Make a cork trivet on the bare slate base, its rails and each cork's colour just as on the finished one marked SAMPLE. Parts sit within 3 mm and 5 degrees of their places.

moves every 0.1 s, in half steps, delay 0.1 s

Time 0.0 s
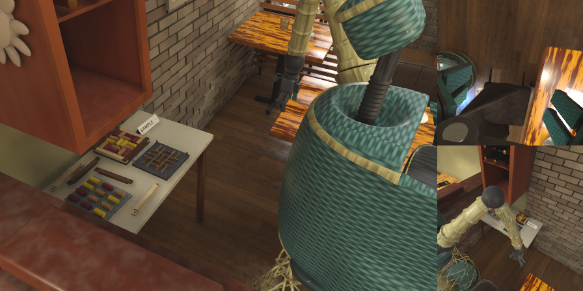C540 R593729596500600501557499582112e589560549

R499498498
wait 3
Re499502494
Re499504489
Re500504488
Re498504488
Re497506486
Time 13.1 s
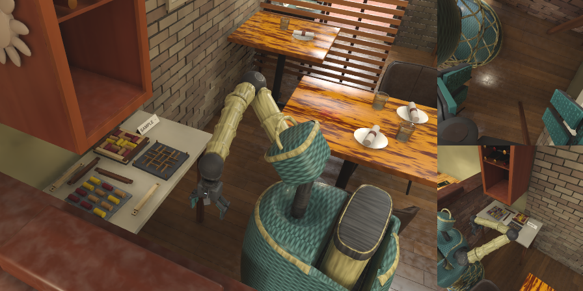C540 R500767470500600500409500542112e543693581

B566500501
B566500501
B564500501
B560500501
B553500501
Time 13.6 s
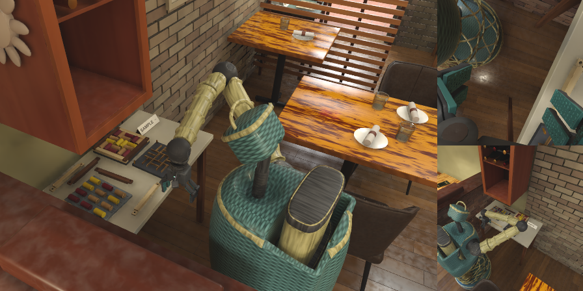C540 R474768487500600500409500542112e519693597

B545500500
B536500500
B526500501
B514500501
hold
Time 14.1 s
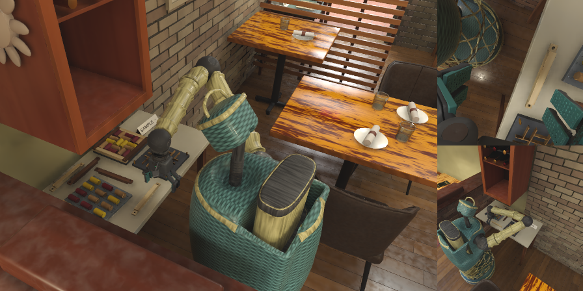C540 R457768498500600500409500541112e500693609

hold
hold
hold
hold
hold
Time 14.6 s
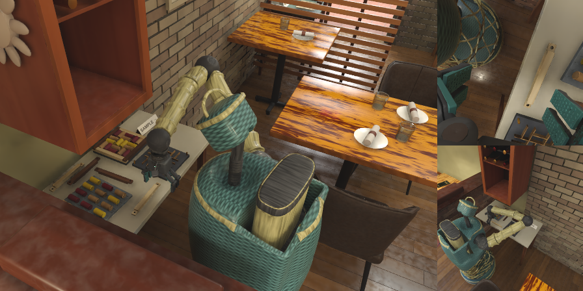C540 R457768498500600500409500541112e499693610

Re495510503
Re487530509
Re480546513
Re479548511
Re483536507
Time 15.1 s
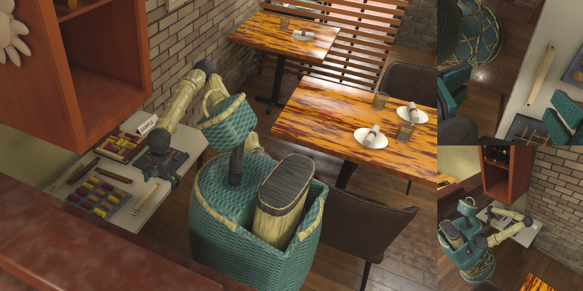C540 R457767498500600500409500541112e497699611

hold
hold
hold
Re493514504
Re485534506
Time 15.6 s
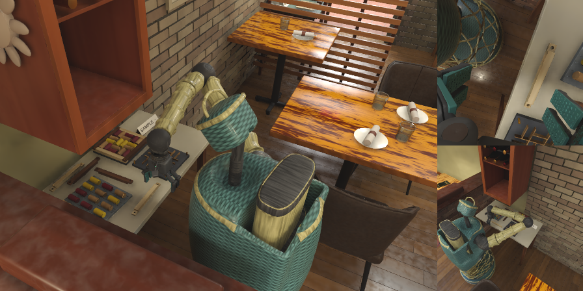C540 R457767498500600500409500541112e495703612

Re479548507
Re478550505
Re483536502
hold
hold
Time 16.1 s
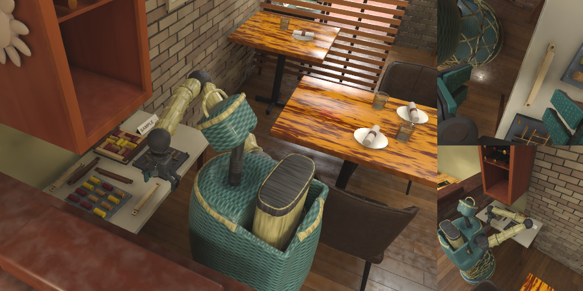C540 R457767498500600500409500541112e490714614

R498500501500500500460
R494504506500500500460
R487508514500500500460
R475514525500500500460e509524513
R463522536500500500463e514532517
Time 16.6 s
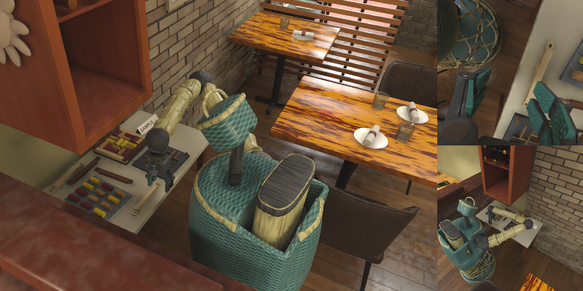C540 R455769500500600500409500541065e491715614

R452532546500502500500e517540518
R450536550e520542521
R456536544e517534516
R465532532e513522511
R478522519e506516506
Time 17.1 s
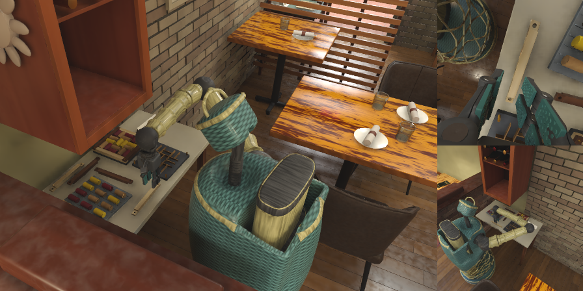C540 R443778512501600500409501542032e496725620

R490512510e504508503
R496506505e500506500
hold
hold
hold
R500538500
